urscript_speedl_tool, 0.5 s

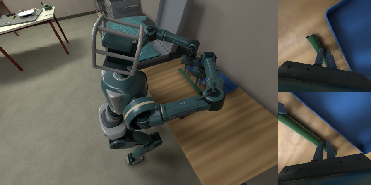R 360 671 625, 0 100 -2, 95 -1 -31, 12. L 315 673 765, -1 100 1, 93 1 -37, 12. Base. Camera 710, -6 76 65, 100 7 0

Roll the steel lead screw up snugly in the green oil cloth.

speedl(in_tool([-0.018, -0.017, -0.009, -0.02, -0.01, -0.69]), a=5) # right
rq_move(144) # right
speedl(in_tool([0.000, 0.000, 0.000, 0.00, -0.02, 0.00]), a=5) # left
rq_move(227) # left
set_base([0.000, 0.000, 0.000])
